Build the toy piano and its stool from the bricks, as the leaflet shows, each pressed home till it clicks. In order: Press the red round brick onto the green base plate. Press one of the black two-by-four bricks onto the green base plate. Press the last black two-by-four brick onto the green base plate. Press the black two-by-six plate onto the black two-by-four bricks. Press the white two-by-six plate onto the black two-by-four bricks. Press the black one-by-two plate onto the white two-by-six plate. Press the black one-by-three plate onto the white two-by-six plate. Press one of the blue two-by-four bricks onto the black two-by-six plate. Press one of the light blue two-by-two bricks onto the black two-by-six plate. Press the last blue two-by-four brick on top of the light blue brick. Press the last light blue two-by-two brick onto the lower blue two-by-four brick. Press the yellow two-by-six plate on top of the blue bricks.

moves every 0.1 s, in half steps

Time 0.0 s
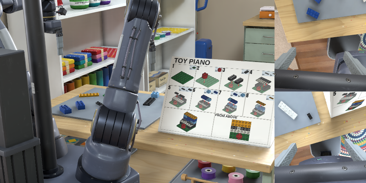C516 R499596666500600500575500434110e506537584 L412586698500600501576501435110e378533626

R500502496 L500500496
B500500497
R502502496 B499501490
B499503481
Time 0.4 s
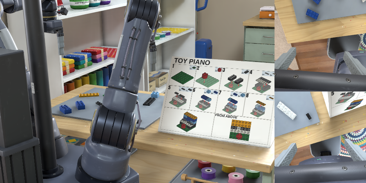C516 R501596665500600500574500433110e506537583 L414586698500600500574500433110e378533627

B498504470
B497506461
B497507452
B497508443
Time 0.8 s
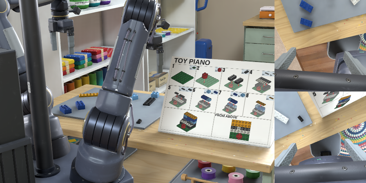C516 R509596657500600500565500424110e504537576 L426586701500600500565500424110e382533633

B496508437
B495509432
B495511425
B495511421
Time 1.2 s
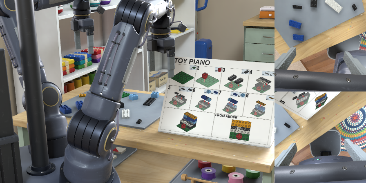C516 R519596641500600500548500412110e499537564 L448585701500600500548500412110e390533644

B495511420
B495512417
B495512417
B495511418
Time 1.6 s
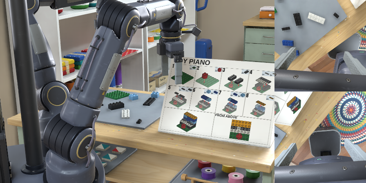C516 R526595618501600501525501403110e489538551 L471584694501600501526501403110e403533655

B495510420
B496510423
B497509426
B497508434
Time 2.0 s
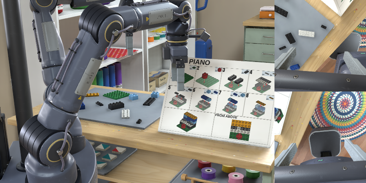C516 R529596602500600500506500400110e481540545 L490585687500600500506500400110e421533663

B497507441
B496507450
B496507460
B497506467
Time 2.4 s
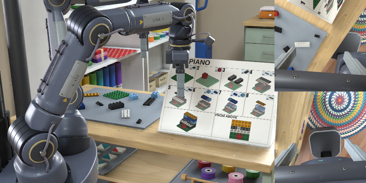C516 R530596587500600500489500401110e473540540 L506586678500600500490500401110e433533665

B498504477
B499502487
hold
hold
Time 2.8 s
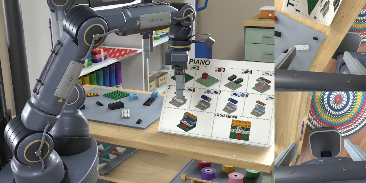C516 R530596584500600500486500401110e471540539 L509586675500600500486500401110e436533665

hold
L500516534500490500460
L499534574500480500460
L498554598500476502460
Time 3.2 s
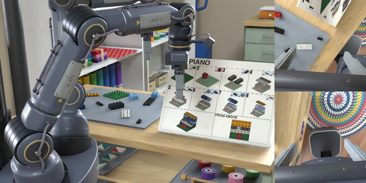C516 R530596585500600500486500401110e471540539 L508590686500600500496500400106e437533665

L501568602500474500500
L507580604500472500460
L513582601502472500460
L524584593502474500460
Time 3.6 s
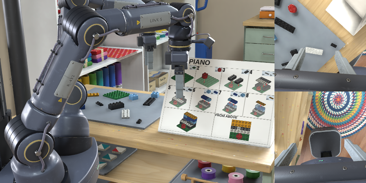C516 R530596585500600500486500401110e471540539 L510607707499600499515499401060e447534666

L532586592502474500500
L540586586502474500500
L548590582502474498500
L554592579502474498500
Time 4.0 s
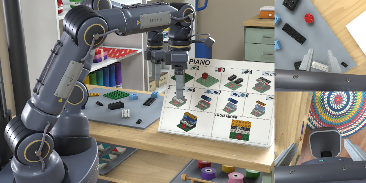C516 R530596585500600500486500401110e470540539 L518625725500600499533500406030e466541673

L559590575502474500500
L555584563502478500500
L548576548502480498500
L531554529502488498500
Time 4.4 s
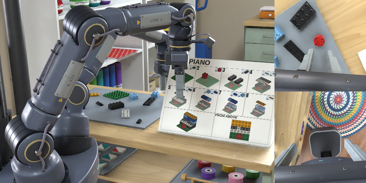C516 R530596585500600500486500401110e470540539 L528642737499600500548500412030e483554682

R502502496 L519534517
L510514504
L506506500
hold
hold
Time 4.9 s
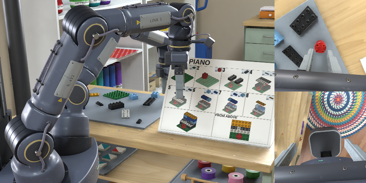C516 R530596584500600500486500401110e470540538 L530644739500600500548500412030e485558684

hold
hold
L504502498
L506502496
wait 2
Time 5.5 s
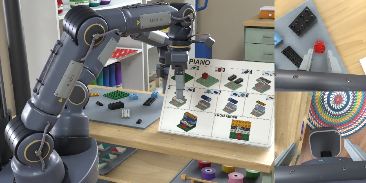C516 R530596584500600500486500401110e470540538 L530645739500600500548500412030e486558684

hold
L502518502
L502532502
L502532502
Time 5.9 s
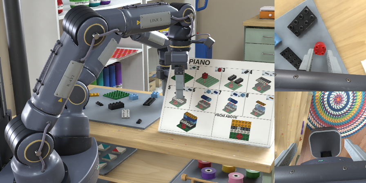C516 R530596584500600500486500401110e470540538 L530648739500600500548500412030e486559684

L502520500500500500496
L502510500
hold
L502504500500500500506
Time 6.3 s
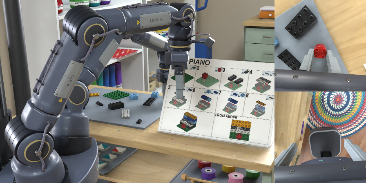C516 R530596584500600500486500401110e470540538 L530650739500600500548500412026e487560685

hold
L502506498
L502506498500500500474
hold
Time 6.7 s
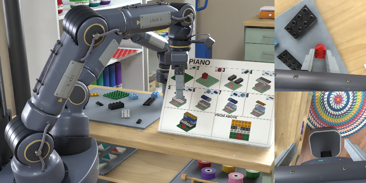C516 R530596584500600500486500401110e470540538 L530651739500600500548500412025e487560685

hold
hold
L502476498
L496450502
L469452517500496500500
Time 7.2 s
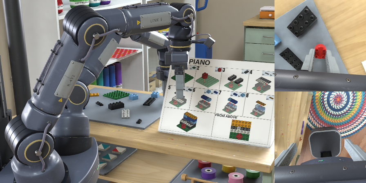C516 R530596584500600500486500401110e470540538 L530646739500600500548500412024e486558684

L436474533500492502500
L410486548500490502500
L398486551500488500500
L389488555500486500500
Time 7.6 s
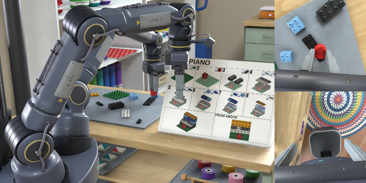C516 R530596584500600500486500401110e470540538 L512641748500600500554500416024e478554686

L389492555500486500500
L393498553500488502500
L393502553500488502500
L391508555500488500500
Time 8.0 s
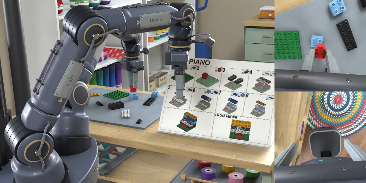C516 R530596584500600500486500401110e470540538 L489640760500600499562500421024e470554691

L393512555502488500500
L406514548502488500500
L424514539502490500500
L453518522500494502500
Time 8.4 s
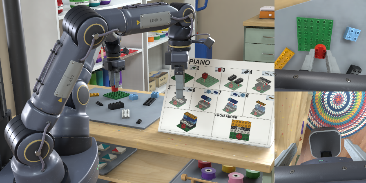C516 R530596584500600500486500401110e470540538 L469643771500600500568500427024e465558697

L480518509
L496514502
L500508498
hold
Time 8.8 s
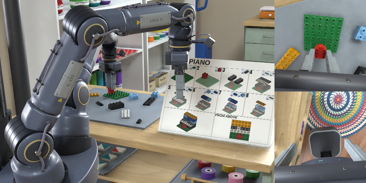C516 R530596584500600500486500401110e470540538 L466645772499600500569500428024e464560699

L502502498
hold
hold
L504510498500500498500
L506516498
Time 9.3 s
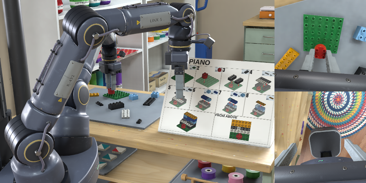C516 R530596584500600500486500401110e470540538 L466647772500600500569500428024e464560699

L504516496
L504510496
L502506498
L502508498
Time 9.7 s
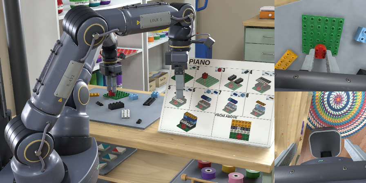C516 R530596584500600500486500401110e470540538 L466648772500600500569500427024e464560699

L502512498
L502518498
L502520498
hold
hold
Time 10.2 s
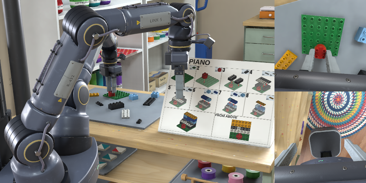C516 R530596584500600500486500401110e471540539 L466649772501600500569500428024e465561700

L502508498
R504502500 L502502498500500500514
L502502498500500500506
hold
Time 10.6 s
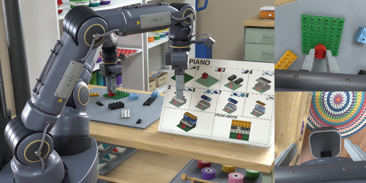C516 R530597585500600500486500401110e471540539 L466649772501600500569500428024e465561700

hold
hold
hold
L502498498
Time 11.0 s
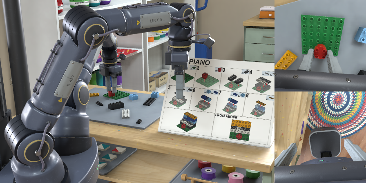C516 R530597584500600500486500401110e471540539 L466649772501600500569500427030e464561700

L502486498
L502472492
L508470464500504502500
L513478433500510502500
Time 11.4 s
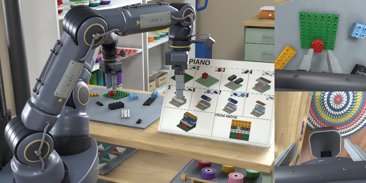C516 R530596585500600500486500401110e470540538 L467644768500600500567500426030e464557697

L518484407500514500500
L519486393500516500500
L521494389500518500500
L521500391500518500500
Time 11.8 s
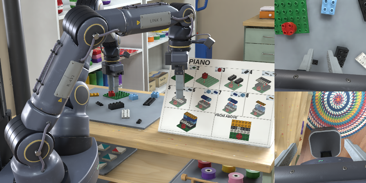C516 R530597584500600500486500401110e471540539 L470642746500600501558500418030e459544682

L519508401498516500500
L516512417498512502500
L510518446498508502500
L505520474
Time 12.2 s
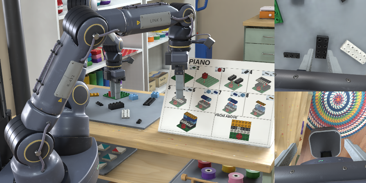C516 R530597584500600500486500401110e471540539 L473644732500600500551500414030e454538674

L502514490
L502506496
hold
hold
L504514498
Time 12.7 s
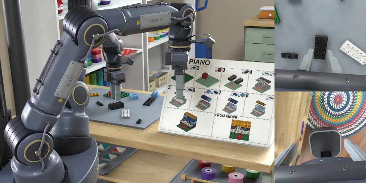C516 R530597584500600500486500401110e471540539 L473646731500600500551500414030e454538675

L506526498
L504528498
L502522498
L502512498
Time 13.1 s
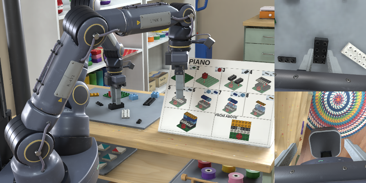C516 R530597584500600500486500401110e471540539 L473651731500600500551500414030e457540677

hold
hold
L502502498500500500470
hold
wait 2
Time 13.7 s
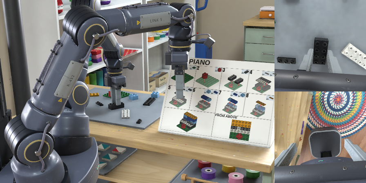C516 R530597584500600500486500401110e471540539 L473651731500600500551500414028e457540677

hold
hold
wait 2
L502474498
L502450504
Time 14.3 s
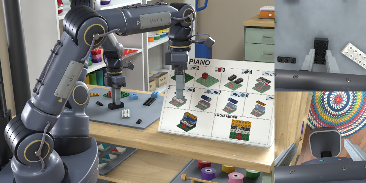C516 R530597585500600500486500401110e471540539 L473649731500600500551500414024e456539676

L501450532502496500500
L497470564500492500500
L496480592500488500500
L495482604500488500500
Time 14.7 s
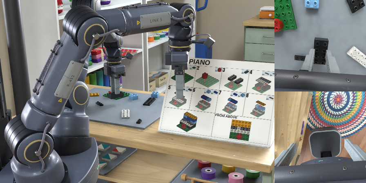C516 R530597585500600500486500401110e471540539 L472641744500600500556500417024e458541679

L493484612500488500500
L493490612502486500500
L493498614502486500500
L493502612502486500500
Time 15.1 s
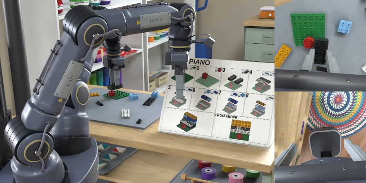C516 R530597584500600500486500401110e470540539 L471638768500600499564500423024e465555694

L494506598502488500500
L496508582502490500500
L500514550502494500500
L501518522
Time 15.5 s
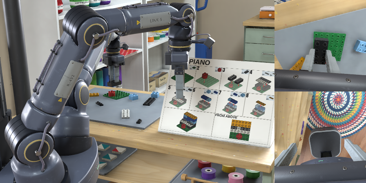C516 R530597585500600500486500401110e470540538 L469640785500600500569500427024e465572707

L502514506
L502508500
hold
hold
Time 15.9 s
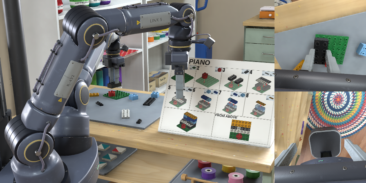C516 R530597584500600500486500401110e470540538 L469642786500600500569500428024e465574708

hold
L502522498500498500500
L502540498
L502534498
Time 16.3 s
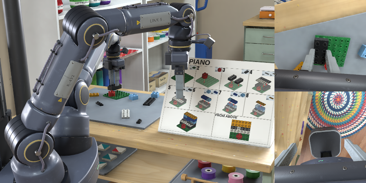C516 R530597584500600500486500401110e470540538 L469646786500600500570500428024e465575709

L502516498
L502508498
L502508498
L502514498
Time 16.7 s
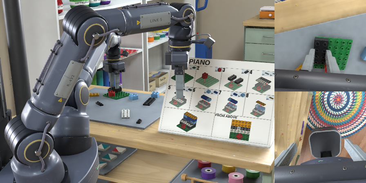C516 R530597584500600500486500401110e470540538 L469649786500600500570500428024e465575709

L502520498
L502526498
L502530498
L502532498
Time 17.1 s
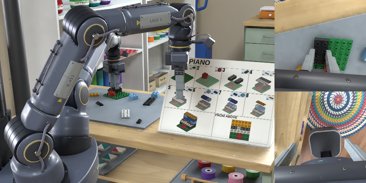C516 R530597584500600500486500401110e471540539 L469649786500600501570500428025e465576709

hold
hold
L502514498
L502504498498498500515
L502500496498498500506
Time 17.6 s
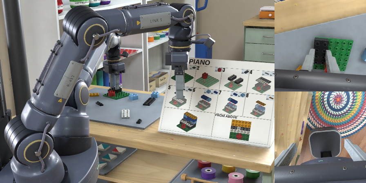C516 R530597584500600500486500401110e471540539 L469649787500600500570500428024e465576709

hold
hold
hold
hold
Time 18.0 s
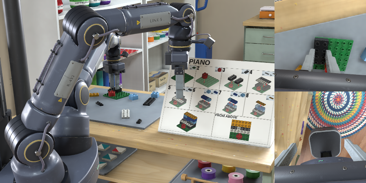C516 R530596584500600500486500401110e470540538 L469649786500600500570500429024e465576709

hold
hold
L502498498
L502486498
L506474496500504500500
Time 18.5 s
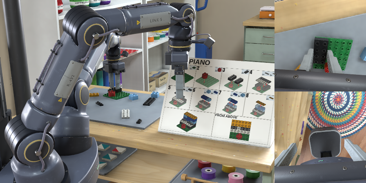C516 R530596584500600500486500401110e470540538 L469648786500600500570500429030e465575709

L537474484500516500500
L574482467500530500500
L604486455500542500500
L612486451500546502500
